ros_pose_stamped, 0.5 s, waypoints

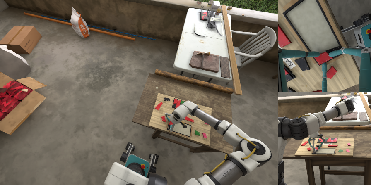R 501 -143 1, 0 -2 -100, -56 83 -2, 34, tips 0 -24 167, 19 11 167, -21 12 167. Base. Camera 183 18 1024, 43 18 -89, 39 -92 -1
pose: {position: {x: 0.5007, y: -0.1428, z: 0.0011}, orientation: {x: 0.293, y: -0.956, z: 0.011, w: 0.004}}
gripper: {position: 0.0339}
thumb: {thumb_x: 0.0000, thumb_y: -0.0237, thumb_z: 0.1670}
index: {index_x: 0.0186, index_y: 0.0111, index_z: 0.1669}
middle: {middle_x: -0.0214, middle_y: 0.0120, middle_z: 0.1672}
base: {forward: 0.0000, left: 0.0000, turn_left: 0.000}

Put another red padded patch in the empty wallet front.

pose: {position: {x: 0.5022, y: -0.1456, z: 0.0108}, orientation: {x: 0.297, y: -0.955, z: 0.010, w: 0.005}}
gripper: {position: 0.0466}
thumb: {thumb_x: 0.0000, thumb_y: -0.0297, thumb_z: 0.1670}
index: {index_x: 0.0254, index_y: 0.0148, index_z: 0.1669}
middle: {middle_x: -0.0261, middle_y: 0.0152, middle_z: 0.1672}
base: {forward: 0.0001, left: -0.0002, turn_left: 0.000}
